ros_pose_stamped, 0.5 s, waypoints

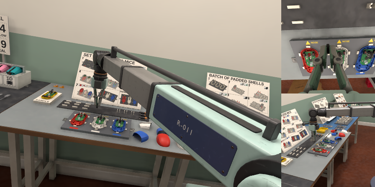R 474 -690 880, 0 0 -100, -100 -1 0, 6. Camera 290 207 1275, -2 -94 -33, -99 -3 16
pose: {position: {x: 0.4737, y: -0.6900, z: 0.8798}, orientation: {x: 0.710, y: -0.705, z: -0.001, w: 0.001}}
gripper: {position: 0.0060}

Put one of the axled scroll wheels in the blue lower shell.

pose: {position: {x: 0.5351, y: -0.6406, z: 0.8736}, orientation: {x: 0.710, y: -0.704, z: -0.001, w: -0.002}}
gripper: {position: 0.0001}
